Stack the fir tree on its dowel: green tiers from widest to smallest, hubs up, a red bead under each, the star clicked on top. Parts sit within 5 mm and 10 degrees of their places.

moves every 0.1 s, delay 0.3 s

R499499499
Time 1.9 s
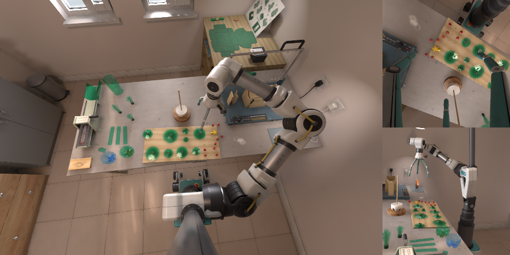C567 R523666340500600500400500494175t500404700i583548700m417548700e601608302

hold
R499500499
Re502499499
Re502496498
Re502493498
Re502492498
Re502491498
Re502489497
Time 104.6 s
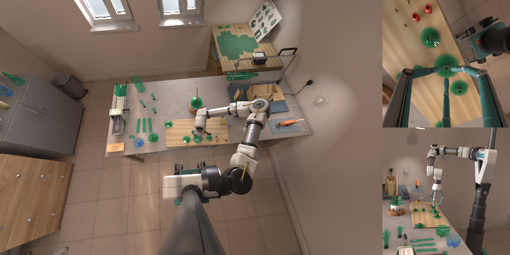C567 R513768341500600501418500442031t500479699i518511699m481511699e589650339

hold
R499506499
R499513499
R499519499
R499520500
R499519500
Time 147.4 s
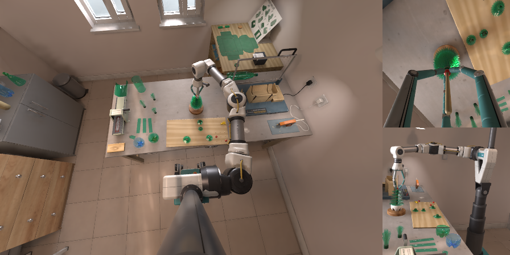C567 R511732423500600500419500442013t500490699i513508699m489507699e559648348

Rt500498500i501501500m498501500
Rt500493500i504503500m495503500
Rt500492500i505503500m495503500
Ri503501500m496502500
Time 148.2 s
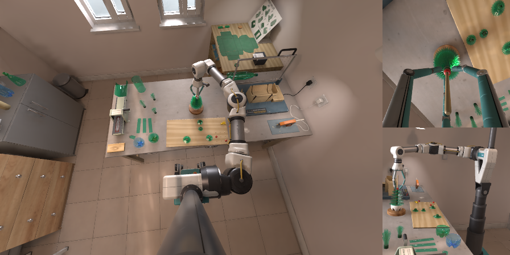C567 R511732423500600500418500442030t500479699i519512700m482510699e559648348

R502483459
R499495445
R494509438
R486520437
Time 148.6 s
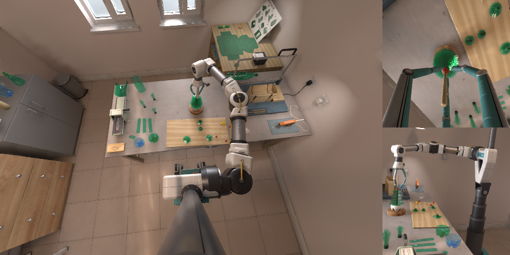C567 R511728419500600501418500442031t500478699i519511700m482511699e566644346

R481528438
R479532439
R479533440
R479533440
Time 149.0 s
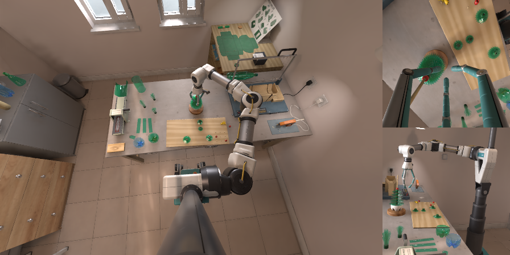C567 R508731400500600501418501442031t500478699i519511700m482511699e577643343

R479533441e499512501
R479534440e496510502
R479533441499500500500
R479533441
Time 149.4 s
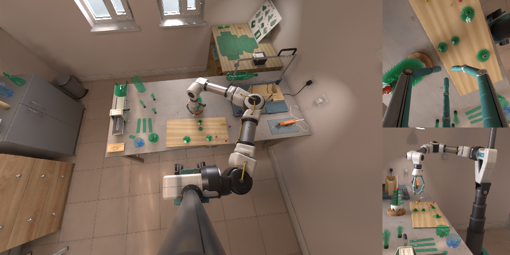C567 R502742380500600501418501442031t500478699i519511700m482511699e579646343

R479533440
R480535442
R482536445
R485534453
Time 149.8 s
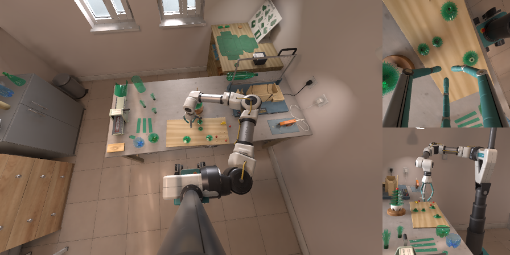C567 R495753361500600501418501442031t500478699i519511700m482511699e575650345

R489528464
R493519477
R496510488
hold
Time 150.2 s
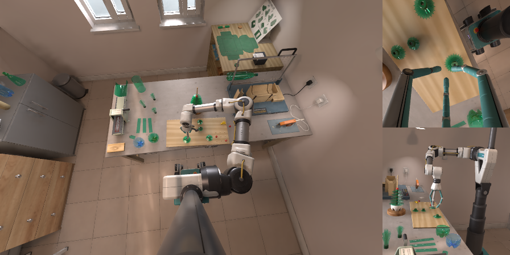C567 R489765343500600500418500442031t500478699i519511700m482511699e569657346

hold
hold
hold
hold
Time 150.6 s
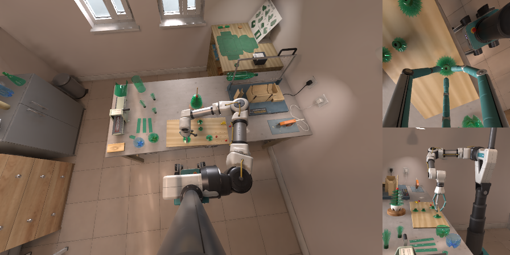C567 R488769339500600500418500442031t500478699i519511700m482511699e568659346

R499506500
R499512500
R500518499
R500519499e498510499
R499519499e497510499
R499517499e497509499
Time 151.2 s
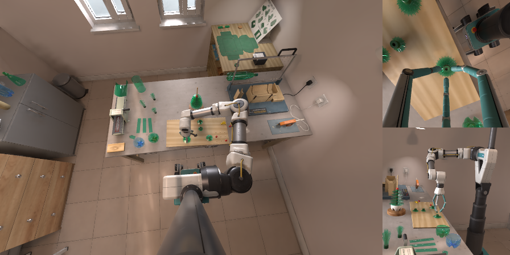C567 R488773339500600500418500442031t500478699i519511700m482511699e567661346

R499512499
hold
hold
Rt500502500i497498500m502499500
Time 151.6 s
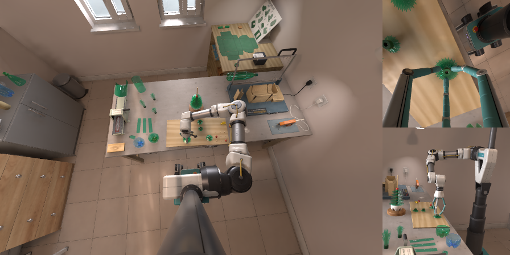C567 R488779339500600500418500442031t500478699i519511700m482511699e566664346

Rt500505500i495497500m504498500
hold
Rt500505500i495497500m504498500
Rt500505500i495497500m504497500
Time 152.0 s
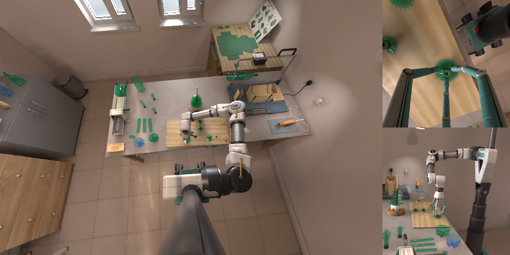C567 R488780339500600500418500442026t500480699i517510700m483510699e566665346

Rt500505500i495497500m504497500
Rt500502499i497498499m502499499
Rt500505498i492495497m507496497
Rt500510496i487492494m512493495
Rt500512496i486492494m515491494
